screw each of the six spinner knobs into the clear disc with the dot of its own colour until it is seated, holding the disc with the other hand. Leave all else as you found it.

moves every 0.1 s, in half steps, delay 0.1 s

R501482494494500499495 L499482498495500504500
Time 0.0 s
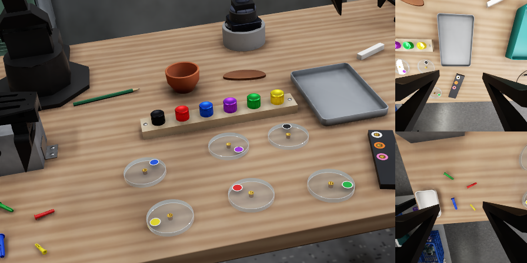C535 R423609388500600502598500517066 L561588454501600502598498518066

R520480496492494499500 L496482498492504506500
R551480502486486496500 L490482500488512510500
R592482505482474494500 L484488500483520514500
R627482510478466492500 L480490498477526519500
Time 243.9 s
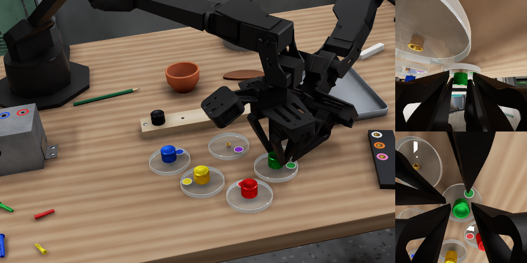C535 R520631412499600502556502417031 L527632413446557439578508438036

R508466491495348491500
R508466491495348491500
R508466491495348491500
R508466491494348492500
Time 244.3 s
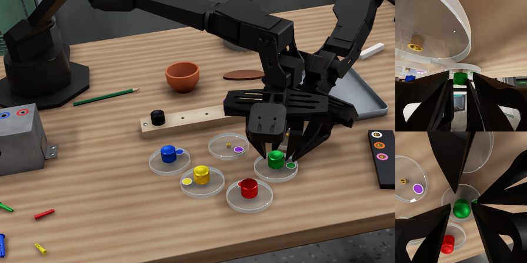C535 R520631412499600502600501491031 L527632413446557439578508438036

R508468491494348492500
R508468491494350492500
R509468492495348491500
R509468492495348491500
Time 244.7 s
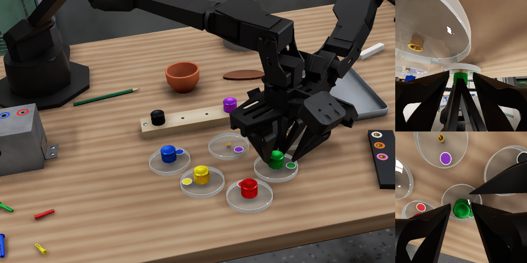C535 R520631412499600502563499578031 L527632413446557439578508438036

R509468492495356491500
R509468492495396491500
hold
hold
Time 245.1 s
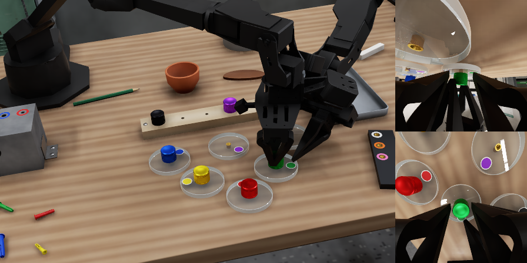C535 R520631412499600502502498600031 L527632413446557439578508438036

R508468491495494494500
hold
hold
R508472491495546494468 L501508504502500499500
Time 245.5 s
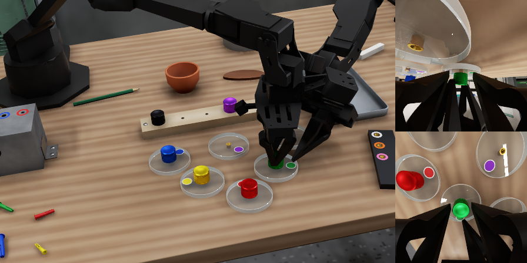C535 R520631412499600502500498600031 L527632413446557439578508438036

R506474492496594495500 L502514506503500497500
R506476492497634497500 L504520507
R505480493497646497500 L506524508505500496500
R505484493497648500500 L506526508
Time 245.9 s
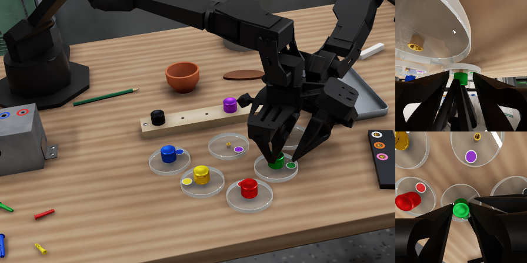C535 R520631412499600502549498587023 L527632413446557439578508438036

R503486495497648500500
R503486495497648500500
R503486495497650500500
R503486495497650500500
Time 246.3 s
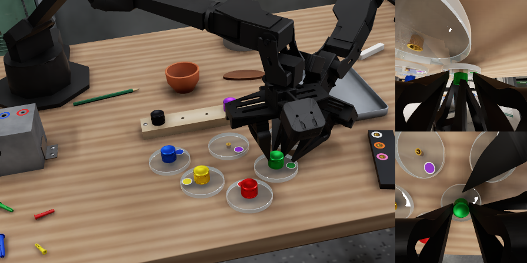C535 R520631412499600502598500521023 L527632413445557438578508438036

R503488495497646500500
R503488495499634498500
R503488495499618498500
R502488496499600498500
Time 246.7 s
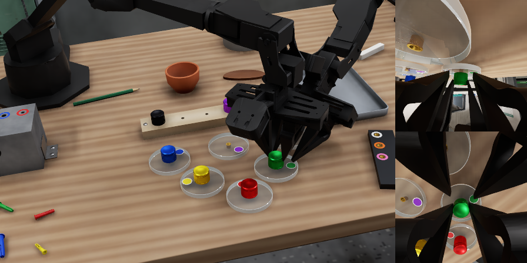C535 R520631412500600502577502436023 L527632413445557438578508438036

R502488496499582498500
R502488496499554498500
hold
hold
